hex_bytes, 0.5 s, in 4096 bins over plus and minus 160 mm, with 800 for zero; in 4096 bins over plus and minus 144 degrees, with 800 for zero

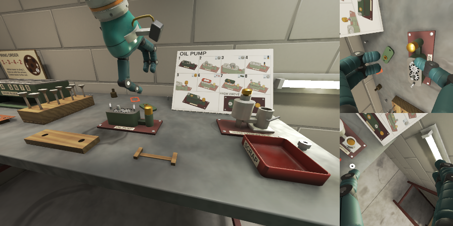R 403 -111 283, 19 82 53, 69 -50 53, 126, tips 0 -75 146, 12 74 147, -12 74 147. L -68 38 326, 19 80 57, -33 60 -73, 55, tips 0 39 138, 12 -32 131, -12 -33 132. Base. Camera 1022, 0 39 92, 100 0 0

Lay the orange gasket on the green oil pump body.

800800800800800800000800800800800800800800800800800800800800800800A348007D27F88008277FD8008287F580780E7FE
